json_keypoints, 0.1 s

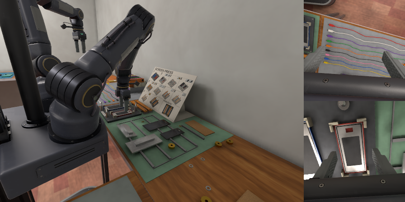R 391 70 57, 0 1 -100, -22 -98 -1, 67. L 321 482 364, 0 0 -100, 0 100 0, 110. Base. Camera -60 -624 408, 66 66 -35, 72 -69 4
{"right": {"points": [390.4, 68.9, 177.4, 400.1, 112.1, 57.6, 381.3, 27.1, 57.1]}, "left": {"points": [321.0, 482.4, 484.5, 320.8, 547.2, 364.3, 320.8, 417.2, 364.6]}, "base": [0.0, 0.0, 0.000]}

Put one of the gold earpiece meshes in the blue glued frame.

{"right": {"points": [404.2, 42.9, 202.2, 413.9, 66.0, 82.3, 395.1, 20.7, 82.1]}, "left": {"points": [320.9, 482.1, 484.5, 320.7, 547.1, 364.5, 320.8, 417.1, 364.5]}}
